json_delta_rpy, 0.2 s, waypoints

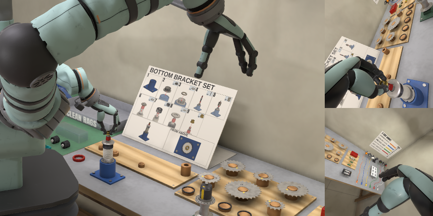R 330 -430 588, 0 0 -100, 100 0 0, 81, tips 13 -10 103, 18 89 104, 3 90 105. L 365 307 169, 4 6 -100, -99 17 -3, 7, tips 13 -30 104, 20 -49 105, 5 -51 106. Base. Camera -165 -1240 858, 40 85 -35, 91 -41 5

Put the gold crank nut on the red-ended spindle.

{"right": {"position": {"x": 0.0, "y": -0.1, "z": 0.0}, "rotation": {"roll": 0.1, "pitch": 0.0, "yaw": 0.0}}, "left": {"position": {"x": -0.4, "y": 0.5, "z": -2.4}, "grip": 0.00, "thumb": {"thumb_x": -0.1, "thumb_y": -8.1, "thumb_z": -2.7}, "index": {"index_x": -1.2, "index_y": 2.3, "index_z": -0.8}, "middle": {"middle_x": -0.1, "middle_y": 6.0, "middle_z": -2.9}}}
